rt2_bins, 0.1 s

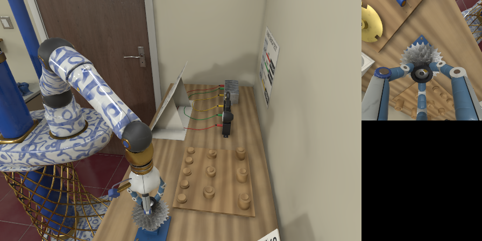R 453 -384 961, 0 0 -100, -14 99 0, 37, tips 0 -26 145, 24 12 146, -23 14 145. Base. Camera 572 -838 1553, -2 84 -55, 100 0 -3

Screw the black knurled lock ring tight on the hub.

0 128 128 128 128 128 86 214 128 128 128 128 128 128 128 128 128 128 128 128
